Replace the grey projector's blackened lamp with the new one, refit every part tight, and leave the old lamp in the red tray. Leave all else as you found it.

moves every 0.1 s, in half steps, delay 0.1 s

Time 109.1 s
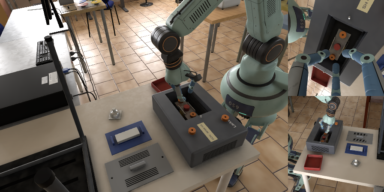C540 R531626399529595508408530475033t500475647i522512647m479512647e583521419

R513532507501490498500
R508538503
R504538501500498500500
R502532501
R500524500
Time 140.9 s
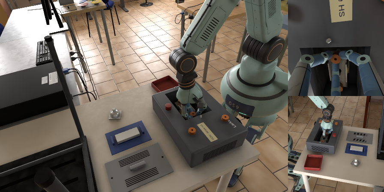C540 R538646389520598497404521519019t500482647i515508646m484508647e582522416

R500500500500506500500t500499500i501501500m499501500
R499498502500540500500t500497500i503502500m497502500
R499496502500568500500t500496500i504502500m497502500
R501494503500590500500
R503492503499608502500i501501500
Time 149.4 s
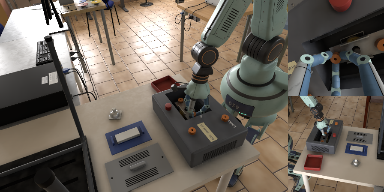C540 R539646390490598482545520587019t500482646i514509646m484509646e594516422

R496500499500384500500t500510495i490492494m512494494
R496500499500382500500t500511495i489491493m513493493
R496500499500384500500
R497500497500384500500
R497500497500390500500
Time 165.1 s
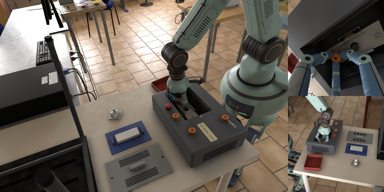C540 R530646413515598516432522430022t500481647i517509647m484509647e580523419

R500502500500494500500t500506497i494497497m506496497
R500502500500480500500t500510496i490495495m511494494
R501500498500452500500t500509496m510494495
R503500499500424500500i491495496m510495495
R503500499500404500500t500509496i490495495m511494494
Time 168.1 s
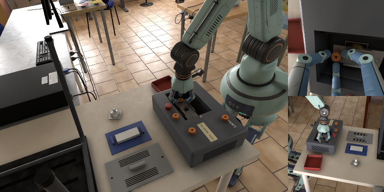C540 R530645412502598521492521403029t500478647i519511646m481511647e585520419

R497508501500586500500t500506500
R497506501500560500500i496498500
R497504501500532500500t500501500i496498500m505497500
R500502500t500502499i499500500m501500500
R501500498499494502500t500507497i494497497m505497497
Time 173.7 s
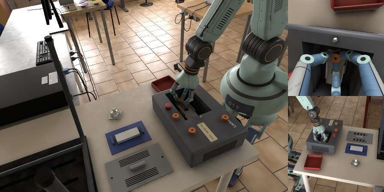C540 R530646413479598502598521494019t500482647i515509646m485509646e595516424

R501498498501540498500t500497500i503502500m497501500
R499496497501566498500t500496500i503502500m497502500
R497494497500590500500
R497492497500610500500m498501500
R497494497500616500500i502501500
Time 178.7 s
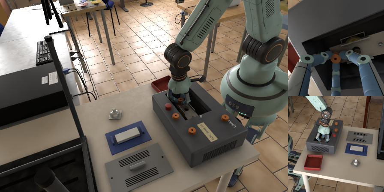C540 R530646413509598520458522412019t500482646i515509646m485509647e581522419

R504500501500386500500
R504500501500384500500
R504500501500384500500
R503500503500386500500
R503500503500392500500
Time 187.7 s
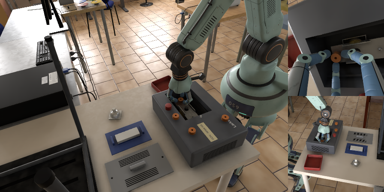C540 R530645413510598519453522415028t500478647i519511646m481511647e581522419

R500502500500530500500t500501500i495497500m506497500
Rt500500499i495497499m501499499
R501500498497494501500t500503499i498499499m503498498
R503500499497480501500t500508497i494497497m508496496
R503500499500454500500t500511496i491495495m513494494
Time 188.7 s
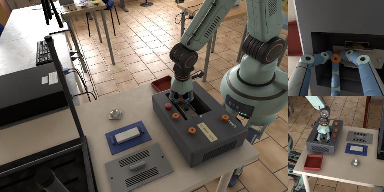C540 R530646413501598521497521402019t500482647i515509646m485508647e585520419

R506500502500384500500
R505500504502384501500
R503500503502392501500m516494492
R503500503500400500500
R501500503500420500500
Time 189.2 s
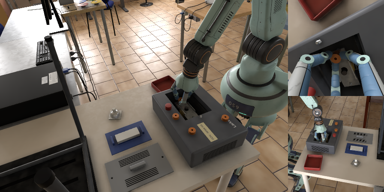C540 R530646413482598511585521452018t500482647i515509646m485507647e593516423

R501500503502446501500t500509496i491494495m512496494
Rt500503499i497498499m504498499
R499500502500506500500t500499500i501500500m499500500
R500498500498538499500t500497500i503501500m497501500
R501498498500566500500t500495500i504502500m496502500
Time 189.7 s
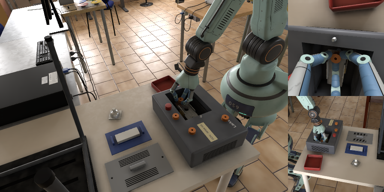C540 R530646413479598503597521489020t500481647i516509647m484508647e595516424

R499494497500592500500
R497492497500608500500m497502500
R495494496500616500500
R494498498500618500500t500501499m499502499
R496500499500618500500
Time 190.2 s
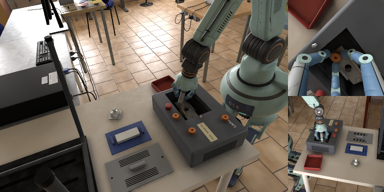C540 R530645413487598516563521425029t500476647i519511647m480510647e591517421

R496502499500616500500
R496506501500614500500
R496508501500608500500t500505500i495498500m504498500
R497506501500586500500
R497504501500560500500i495498500
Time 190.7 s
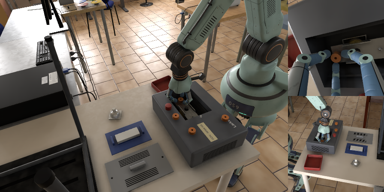C540 R530646412510598519453522414028t500478646i519511647m480511646e581522419

R500502500498532499500t500499500i495497500m504498500
Rt500499500i500499500m504498500
R500500500500494500500t500505498i495497497m505497498
R500500500500480500500t500510496i490494494m509495495
R503502499500452500500m509495494
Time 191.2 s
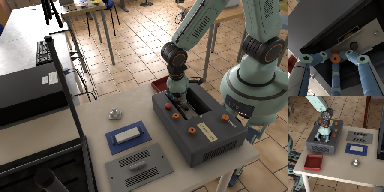C540 R529646413515598515432521430022t500480647i515509647m484509647e579523419

R503500499500424500500t500508497
R504500499500404500500m509496495
R504500499499390502500i491493495m510496496
R504500501500384500500t500509496i490492494m511495495
R504500501500384500500t500510496i489491494m512494495
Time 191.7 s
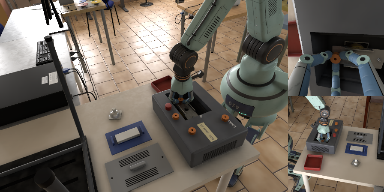C540 R530646412501598521497521402019t500482646i514509646m484509646e585520419

R504500501500386500500t500511495i488491493m512493494
R503500503500384500500
R503500503500390500500
R501500503502400501500
R499500502502420501500
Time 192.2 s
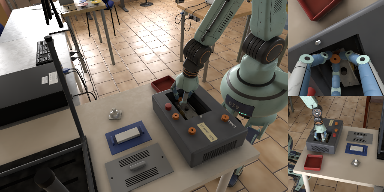C540 R530646413482598510585520452018t500481646i514509646m485509646e593516423

R499500502500442500500
R499500502500470500500
R500500500500490500500
hold
hold
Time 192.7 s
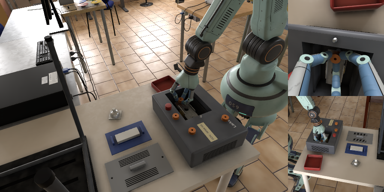C540 R530646413479598502598521494018t500482646i514509646m485509646e595516424

R500500500500506500500t500508496i492493495m509495496
R499500497500516500500t500503499i497497499m503498499
R499498497500540500500t500499500i501501500m499500500
R499496497500566500500t500497500i502502500m497501500
R499494497500592500500t500497500m497501500
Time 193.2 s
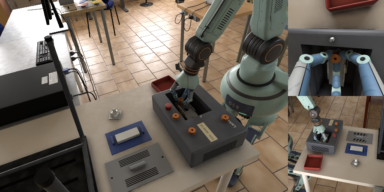C540 R530646413480598504597520485020t500481646i515509646m485510646e595516424

R499494497500610500500
R497494497500616500500i501501500
R494496498500616500500i502501500
R494500498500618500500i503501500m499500500
R496504499500616500500
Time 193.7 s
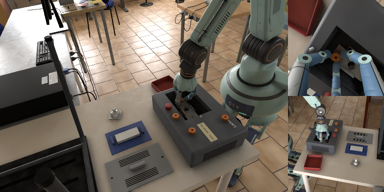C540 R530644413493598520535521409026t500478647i517511646m482511646e589518421

R496506501500614500500t500499500m498501500
R497508501500608500500t500505500i497498501m503498501
R497506501500586500500i497498500
R497504501500560500500t500505500i496497500
R498502499500532500500t500500499i495497500m505497500
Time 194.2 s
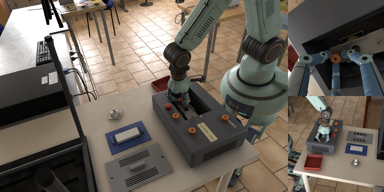C540 R530646413513598517441521422024t500480647i517510647m483510647e581522419

Rt500500499i500499500m505497499
R500500500500494500500t500506498i495498498m506497497
R502500501500480500500t500511497i491495495m510495495
R503500499500452500500t500511496m510495494
R503500499500424500500t500509496i491494495
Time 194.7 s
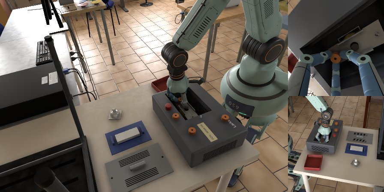C540 R530646413514598516435522427020t500481647i516509647m485509647e580523419

R503500499500402500500m510494494
R504500499500390500500m509494495
R504500499500386500500t500509496i490493494m511493494
R504500501500384500500t500510496i489492494m512492494
R504500501500384500500t500512495i488492493m514492493
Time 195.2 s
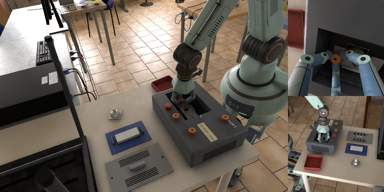C540 R530646413496598521519521404019t500482647i515509646m485509646e587519420

R504500501500386500500
R503500503500390500500
R501500503502400501500
R501500503502422501500
R499500502500444500500t500509496i491494495m510494495
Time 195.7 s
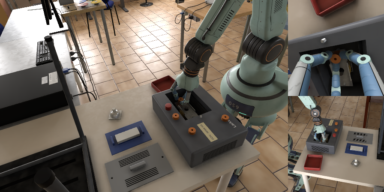C540 R530646413481598508590521461019t500482647i515509646m485508646e594516424

Rt500503499i497498499m503498499
R500500500500506500500t500499500i501500500m499500500
R501498498501540498500t500496500i503501500m497501500
R499498497501566498500t500496500i503502500m496502500
R499496497500590500500
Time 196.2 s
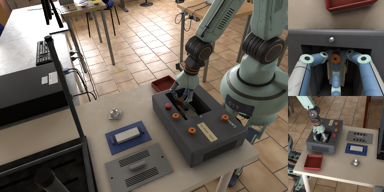C540 R530646413480598505596521479023t500480647i517509646m484510647e595516424

R499492497500608500500t500498500i501501500
R497494497500614500500i501501500
R495498496500616500500
R494500498500618500500
R496502499500616500500
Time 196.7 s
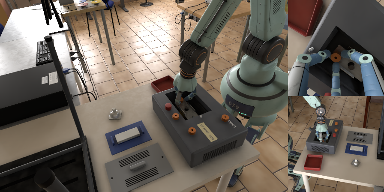C540 R530645412493598520535521409029t500477647i519511646m481511647e589518421

R496506501500616500500
R496508501500608500500t500506500i496498501m505497500
R497506501500586500500
R499504502500560500500t500506500i496497500m505497500
R500502500500530500500t500500499i495496499m506497499
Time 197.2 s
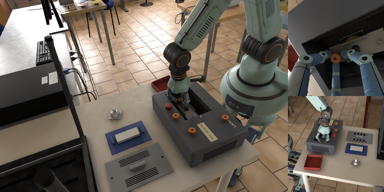C540 R530646413512598517441521422024t500480647i517510647m483510647e581522419

Ri497498499m501499499
R500500500500494500500t500506497i494497497m507496496
R500500500500480500500t500512496i489495495m512493494
R502500501500454500500t500515494i485493492m516491491
R503500499500426500500t500513495
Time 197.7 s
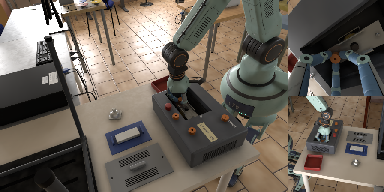C540 R530646413514598517436521426020t500481647i515508647m485509647e580522419

R503500499500402500500i486492492
R503500499500390500500m515491492
R504500499500386500500
R504500501500384500500
R504500501500384500500
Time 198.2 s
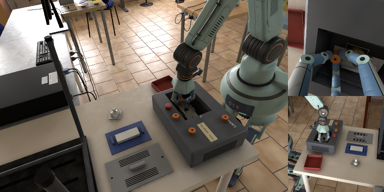C540 R530646413496598521519521404019t500482647i515508646m485509647e587519420

R504500501501384498500
R503498503500390500500
R501498503500400500500
R501496503502420501500
R499494502502442501500i486494493m515490492
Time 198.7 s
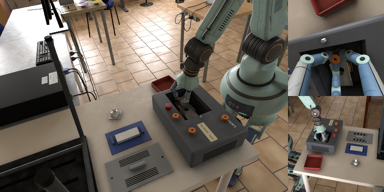C540 R530646413481598507593521468018t500482647i515508646m485509647e594516424

R500496500500470500500
R500498500500490500500
R500500500
hold
R500498500
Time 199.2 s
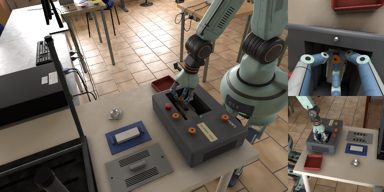C540 R530645413479598502598521495019t500482647i514509646m485509647e596515425

R500488500
R500472500
R500446500
R498428499500506500500
R482430496500532500500
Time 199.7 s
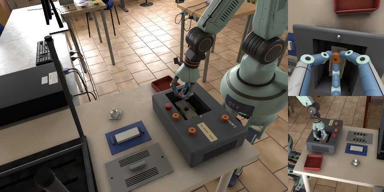C540 R530636413479598502598521494019t500482647i514509646m485509647e602514427

R464444489500560500500
R450470486501582498500
R444490484501596498500
R440500483500602500500
R440502485499602502500
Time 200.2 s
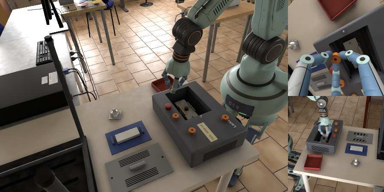C540 R519626410486598515571521433019t500482647i514509646m485509647e598515425

R449512488499588502500
R459524490500570500500
R479532494500540500500
R494536500
R500530500
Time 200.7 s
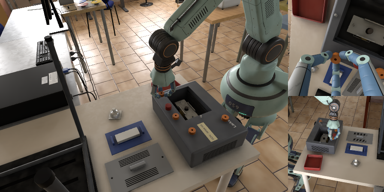C540 R508632408497598521518522404019t500482647i514509646m485509647e580522418

R500522500i486494493m516490491
R500512500
hold
hold
Rt500508496i490496495m512492493
Rt500503499i496498499m504497498
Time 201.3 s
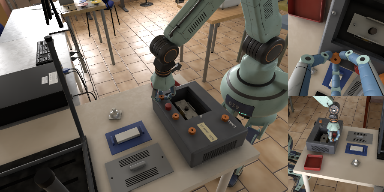C540 R508636408496598521519521404019t500482647i514509646m485509647e578524418

Rt500499500i501500500m499501500
Rt500497500i503502500m497502500
Rt500495500i504503500m496503500
hold
Rt500498500
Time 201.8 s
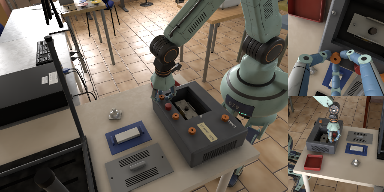C540 R508636408496598521519521404026t500478647i517511647m482510647e578524418

Ri502501500m497502501
R500500500
Rm497502501
R500498500
R500490500
R500478500t500495500i505502500m494504500
R503466499500504500500t500483500i515508500m485508499
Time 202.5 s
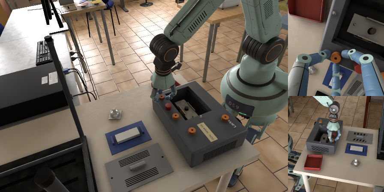C540 R508634408496598521519521404031t500477647i520512647m479512647e579523418

R507460498498510499500t500478500i519511500m482510499
R519472494496534501500i516509500
R533488491491562501500
R543498488489576500500m497502500
R548500485487584502500
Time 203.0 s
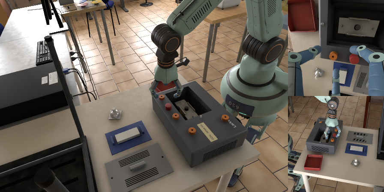C540 R514627406502599517485517403074t500455647i538522647m461523647e583521420

R550498486488586504500
R550500486489586507500
R550506486488586509500
R547516487490580509500
R536536489495560507500
